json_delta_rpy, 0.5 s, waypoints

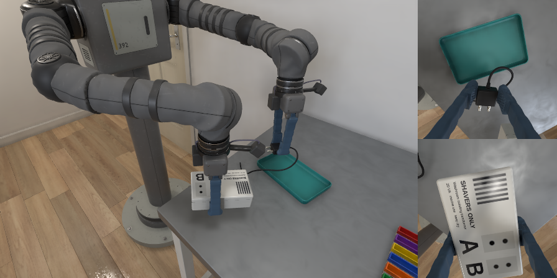R 664 -135 76, -7 4 -100, 79 -61 -8, 89. L 703 93 125, 10 -7 -99, 79 -60 12, 34. Camera 934 -385 511, -60 54 -59, 68 74 -2

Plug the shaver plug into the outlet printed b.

{"right": {"position": {"x": -13.8, "y": -0.7, "z": 49.7}, "rotation": {"roll": -2.3, "pitch": 8.3, "yaw": -32.4}, "grip": 0.64}, "left": {"position": {"x": -53.6, "y": -76.9, "z": 94.2}, "rotation": {"roll": 4.8, "pitch": -14.0, "yaw": -34.2}, "grip": 0.20}}
